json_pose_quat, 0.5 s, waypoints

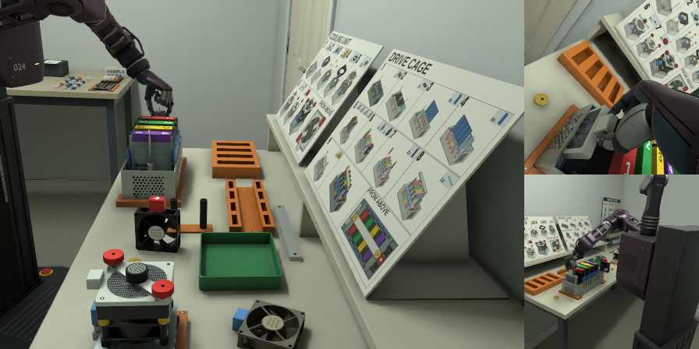R 459 82 150, 7 -15 -99, 94 34 2, 14, tips 12 21 104, 13 57 105, 6 38 53, -9 35 47, -18 35 43. Base. Camera 994 -1005 458, -20 91 -37, 97 24 6
{"arm": {"position": [0.459, 0.082, 0.150], "rotation": [0.074, 0.575, 0.814, -0.042], "gripper": 0.014, "thumb": [0.012, 0.021, 0.104], "index": [0.013, 0.057, 0.105], "middle": [0.006, 0.038, 0.053], "ring": [-0.009, 0.035, 0.047], "little": [-0.018, 0.035, 0.043]}, "base": [0.000, 0.000, 0.000]}

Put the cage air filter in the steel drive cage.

{"arm": {"position": [0.459, 0.083, 0.136], "rotation": [0.168, 0.564, 0.801, -0.108], "gripper": 0.000, "thumb": [0.014, 0.030, 0.102], "index": [0.014, 0.049, 0.103], "ring": [-0.008, 0.035, 0.047]}}
